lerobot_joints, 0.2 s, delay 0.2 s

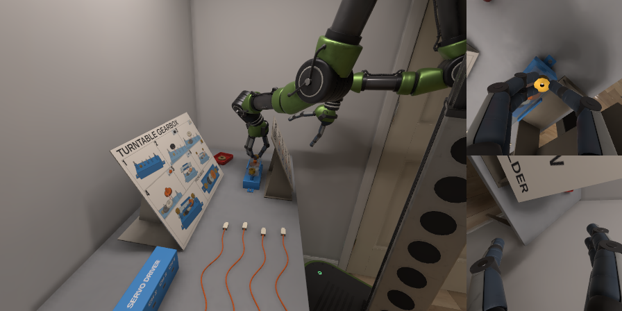R joints -15 -31 119 0 -83 0, 356 -146 172, 68 19 -71, 68 18 71, 126, tips 0 -75 146, 12 74 147, -12 74 147. L joints -16 10 69 39 -87 77, 466 39 80, 0 1 -100, -40 -91 -1, 13, tips 0 15 144, 12 -16 146, -12 -14 145. Torso joints 827. Base. Camera -22 749 443, 61 -69 -39, -75 -66 1
{"right_j1.pos": -15.0, "right_j2.pos": -31.3, "right_j3.pos": 119.5, "right_j4.pos": 0.2, "right_j5.pos": -83.2, "right_j6.pos": -0.1, "right_grip.pos": 100, "right_thumb_x.pos": 0.0, "right_thumb_y.pos": -74.9, "right_thumb_z.pos": 145.6, "right_index_x.pos": 11.5, "right_index_y.pos": 73.6, "right_index_z.pos": 146.7, "right_middle_x.pos": -11.5, "right_middle_y.pos": 73.7, "right_middle_z.pos": 146.7, "left_j1.pos": -16.0, "left_j2.pos": 9.9, "left_j3.pos": 69.1, "left_j4.pos": 39.3, "left_j5.pos": -86.6, "left_j6.pos": 77.1, "left_grip.pos": 10, "left_thumb_x.pos": 0.0, "left_thumb_y.pos": 14.5, "left_thumb_z.pos": 143.7, "left_index_x.pos": 11.5, "left_index_y.pos": -16.1, "left_index_z.pos": 146.4, "left_middle_x.pos": -11.5, "left_middle_y.pos": -14.4, "left_middle_z.pos": 145.2, "t1.pos": 826.9, "forward.pos": 0.0, "left.pos": 0.0, "turn_left.pos": 0.0}

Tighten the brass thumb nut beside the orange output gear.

{"right_j1.pos": -14.9, "right_j2.pos": -31.3, "right_j3.pos": 119.4, "right_j4.pos": 0.2, "right_j5.pos": -83.2, "right_j6.pos": -0.2, "right_grip.pos": 100, "right_thumb_x.pos": 0.0, "right_thumb_y.pos": -74.8, "right_thumb_z.pos": 145.6, "right_index_x.pos": 11.5, "right_index_y.pos": 73.6, "right_index_z.pos": 146.8, "right_middle_x.pos": -11.5, "right_middle_y.pos": 73.6, "right_middle_z.pos": 146.8, "left_j1.pos": -16.3, "left_j2.pos": 11.3, "left_j3.pos": 67.2, "left_j4.pos": 38.0, "left_j5.pos": -90.4, "left_j6.pos": 71.7, "left_grip.pos": 0, "left_thumb_x.pos": 0.0, "left_thumb_y.pos": -7.3, "left_thumb_z.pos": 132.8, "left_index_x.pos": 11.5, "left_index_y.pos": 8.7, "left_index_z.pos": 135.8, "left_middle_x.pos": -11.5, "left_middle_y.pos": -1.4, "left_middle_z.pos": 140.2, "t1.pos": 826.8, "forward.pos": -0.2, "left.pos": 0.1, "turn_left.pos": 0.0}
